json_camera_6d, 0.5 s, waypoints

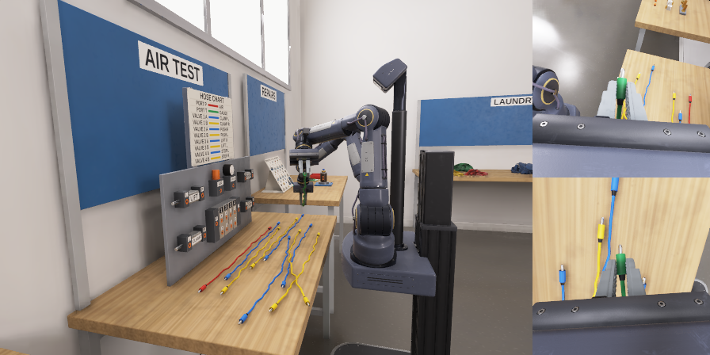R 213 145 1804, 4 93 36, 99 -1 -10, 12. L 140 -16 1142, -7 65 -75, -99 1 10, 12. Base. Camera 511, -3 -99 -14
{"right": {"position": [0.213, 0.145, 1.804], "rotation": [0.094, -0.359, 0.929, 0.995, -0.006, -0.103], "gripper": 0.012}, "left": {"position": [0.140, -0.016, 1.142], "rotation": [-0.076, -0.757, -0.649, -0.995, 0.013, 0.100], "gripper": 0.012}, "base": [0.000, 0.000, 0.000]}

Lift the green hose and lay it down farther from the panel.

{"right": {"position": [0.277, 0.178, 1.810], "rotation": [0.182, -0.577, 0.796, 0.974, -0.004, -0.225], "gripper": 0.000}, "left": {"position": [0.121, 0.179, 1.156], "rotation": [-0.189, -0.571, -0.799, -0.974, 0.003, 0.228], "gripper": 0.000}, "base": [0.000, 0.000, 0.000]}
